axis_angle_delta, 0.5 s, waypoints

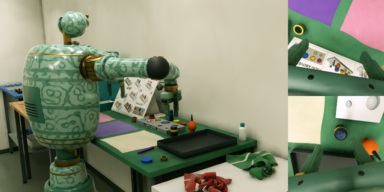R 362 -396 956, 0 0 -100, 99 13 0, 60. L 431 108 1004, 1 -1 -100, 0 100 -1, 110. Base. Camera -801 -1448 1336, 67 72 -17, 72 -69 -5

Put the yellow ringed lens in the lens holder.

right position: 1.2 0.3 -2.7; rotation: -0.73 -0.66 0.15 0.2; gripper: 5.8
left position: 0.0 0.0 0.0
base: 0.0 0.0 0.0
